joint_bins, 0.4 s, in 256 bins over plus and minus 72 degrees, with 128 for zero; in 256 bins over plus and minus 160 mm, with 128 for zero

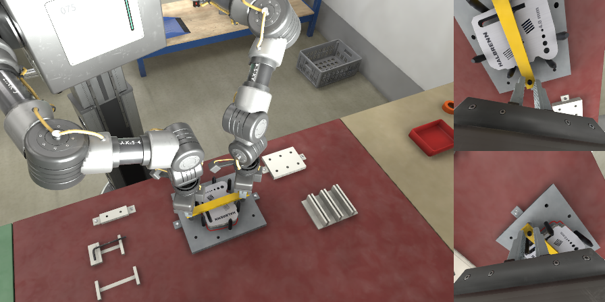R joints 82 2 -106 79 -73 -4 125, 511 -30 69, 0 0 -100, -68 74 0, 18. L joints 95 7 -131 81 -51 10 -151, 559 128 69, 0 0 -100, -68 73 0, 19. Torso joints 859. Camera 914 -244 911, -47 40 -79, 63 78 2

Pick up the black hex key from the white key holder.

138 138 120 155 133 119 131 31 137 132 135 137 122 132 139 55 127
